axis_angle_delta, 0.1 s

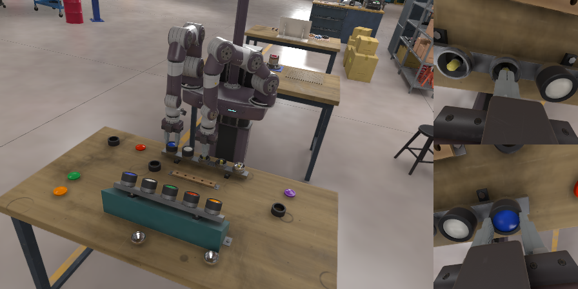R 290 -176 938, 0 0 -100, 1 -100 0, 44. L 289 0 926, 1 -1 -100, 0 -100 1, 0. Base. Camera 1459 394 1752, -82 -24 -53, -34 94 10

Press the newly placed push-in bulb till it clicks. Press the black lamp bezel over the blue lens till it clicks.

right position: 0.2 -0.1 -0.2; rotation: -0.08 -1.00 -0.02 0.2
left position: 0.2 -0.1 -0.2; rotation: -0.48 -0.87 0.05 0.2
base: 0.0 0.0 0.0
